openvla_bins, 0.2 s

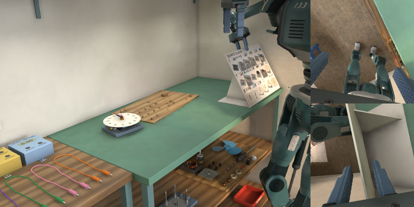R 498 -301 1796, 18 94 -28, -63 33 70, 34. L 252 -236 1034, 5 95 32, -11 -31 94, 110. Base. Camera 571, -5 -95 -32

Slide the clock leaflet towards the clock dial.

128 128 128 128 128 128 62 128 128 128 128 128 128 255 128 128 128
